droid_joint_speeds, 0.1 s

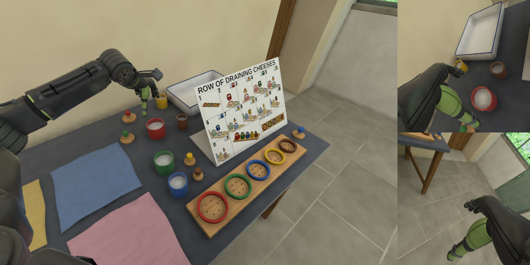R joints -44 40 92 114 87 -99 -26, 156 -569 191, 0 0 -100, 100 0 0, 96, tips 15 -12 123, 21 106 124, 4 106 125, -13 107 122, -28 104 102. L joints 71 61 -64 92 59 -70 39, 573 370 170, 1 0 -100, -99 -15 -1, 96, tips 15 12 123, 23 -106 124, 6 -106 125, -10 -40 66, -22 -39 60. Torso joints 404. Base. Head 18 45. Camera 97 25 576, 67 22 -71, 31 -95 0

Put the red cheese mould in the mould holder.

[0.00, 0.00, 0.00, 0.00, 0.00, 0.00, 0.00, 0.00, 0.000, 0.000, 0.000, 0.000, 0.000, 0.000, 0.000, 0.000, 0.000, 0.000, 0.000, 0.000, 0.000, 0.000, 0.000, -0.32, -0.06, -0.06, -0.19, -0.17, 0.41, 0.01, 0.00, 0.000, 0.000, 0.000, 0.000, 0.000, 0.000, 0.000, 0.000, 0.000, 0.000, 0.000, 0.000, 0.000, 0.000, 0.000, 0.000, 0.000, 0.000, 0.00, 0.00, 0.00]
